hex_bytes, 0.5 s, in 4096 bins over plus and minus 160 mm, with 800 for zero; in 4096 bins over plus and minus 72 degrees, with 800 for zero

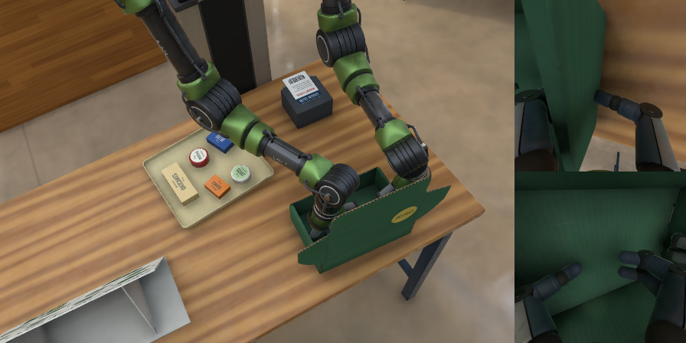R 105 1125 523, 35 92 15, 85 -39 36, 45, tips 0 -32 130, 12 31 131, -12 31 131. L 250 1130 586, -25 96 -11, 89 27 37, 4, tips 0 0 128, 12 -21 131, -12 -21 131. Base. Camera 1141, -9 84 53, 99 10 0

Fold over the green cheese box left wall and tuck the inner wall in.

8058007FC80080080084680080080080080080080080080080382C8E3800800800FFF80084A8438007C68138007D080E800800800
